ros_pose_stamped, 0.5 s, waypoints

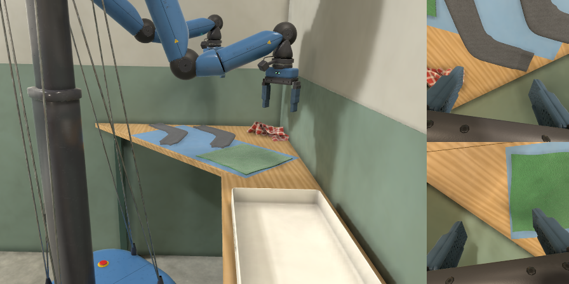R 375 -515 1034, 0 0 -100, 0 100 0, 94. L 621 -17 1084, 0 0 -100, 0 100 0, 94. Base. Camera -634 -1099 1241, 73 62 -28, 65 -76 2
right_pose: {position: {x: 0.3750, y: -0.5153, z: 1.0342}, orientation: {x: 0.000, y: -1.000, z: 0.000, w: 0.000}}
right_gripper: {position: 0.0940}
left_pose: {position: {x: 0.6212, y: -0.0167, z: 1.0835}, orientation: {x: 0.000, y: -1.000, z: 0.000, w: 0.000}}
left_gripper: {position: 0.0940}
base: {forward: 0.0000, left: 0.0000, turn_left: 0.000}

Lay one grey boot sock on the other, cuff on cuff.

right_pose: {position: {x: 0.3764, y: -0.5103, z: 0.9192}, orientation: {x: -0.009, y: -1.000, z: 0.001, w: -0.005}}
left_pose: {position: {x: 0.6216, y: -0.0157, z: 0.9676}, orientation: {x: 0.000, y: -1.000, z: 0.002, w: -0.006}}
base: {forward: 0.0000, left: -0.0001, turn_left: 0.000}
